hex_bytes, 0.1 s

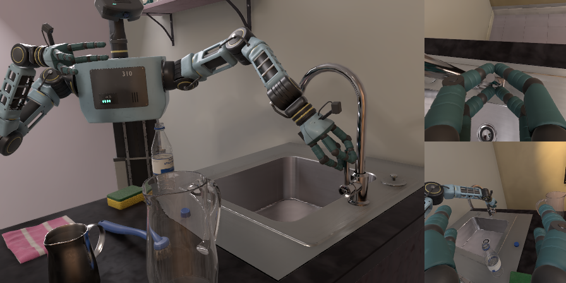R -340 -16 984, 93 7 -37, -37 25 -89, 112, tips 19 -66 131, 19 66 131, -19 66 131, -19 -66 131. L 307 265 815, 60 74 -30, -64 22 -74, 0, tips 19 6 132, 19 -8 132, -19 -7 131, -19 7 131. Camera 1306, -1 24 97, 100 6 0

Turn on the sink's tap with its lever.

8008008008008008000008008008008008008008008008008008008007D27F97D0800800800FFF8007D57F78008457EB80084B7E98007B57E9
